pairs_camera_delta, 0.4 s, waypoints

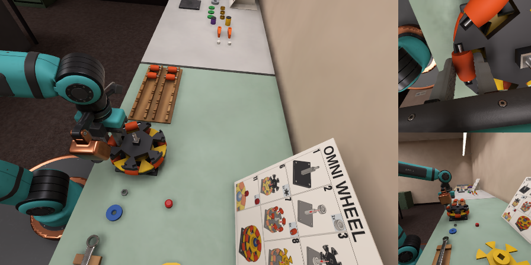R -256 23 598, -5 60 80, 99 10 -1, 26. Camera 581, 5 -60 -80

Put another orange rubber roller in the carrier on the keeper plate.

position x=+0 y=+0 z=+0 grip=+15
